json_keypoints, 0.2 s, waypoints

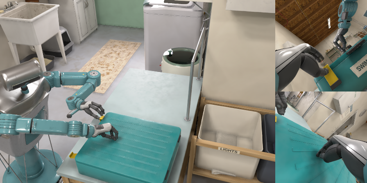R 754 -92 915, 31 25 -92, 70 59 40, 0, tips 10 52 119, 19 47 124, 1 55 125. L 624 42 923, 86 -18 -48, -47 11 -88, 34, tips 14 -22 124, 21 -71 125, 4 -72 125. Base. Camera 1222 -975 1893, -28 77 -57, 95 31 -4
{"right": {"points": [717.3, -122.0, 1025.2, 747.5, -98.0, 911.1, 761.5, -86.2, 919.0], "thumb": [10.3, 52.1, 119.5], "index": [19.2, 47.1, 124.4], "middle": [0.6, 54.5, 125.3]}, "left": {"points": [520.8, 64.3, 980.7, 611.1, 45.2, 899.4, 636.5, 39.4, 947.0], "thumb": [14.4, -22.2, 124.3], "index": [21.0, -71.1, 125.3], "middle": [3.8, -72.0, 124.8]}, "base": [0.0, 0.0, 0.000]}

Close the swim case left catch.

{"right": {"points": [719.4, -121.5, 1009.2, 746.9, -99.0, 894.2, 761.0, -87.0, 901.6], "thumb": [17.8, 75.1, 105.9], "index": [19.4, 27.3, 113.3], "middle": [4.2, 42.7, 119.3]}, "left": {"points": [529.9, 63.8, 977.0, 624.4, 43.9, 902.9, 642.5, 39.8, 937.8], "thumb": [16.2, -27.7, 123.9], "index": [21.1, -71.1, 125.4], "middle": [3.8, -71.9, 124.8]}, "base": [0.1, -0.1, -0.001]}
